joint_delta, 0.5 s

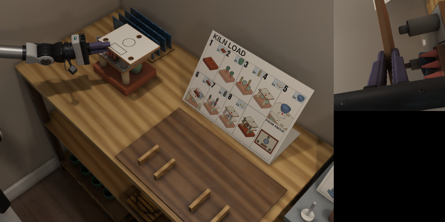R joints -71 100 106 120 103 -19 77, 781 -78 211, 61 -79 -1, -1 1 -100, 10. Torso joints 619. Base. Camera -99 -782 1154, 57 30 -77, 45 -89 -1

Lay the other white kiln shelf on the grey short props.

R513572568406603377342490 B500500500
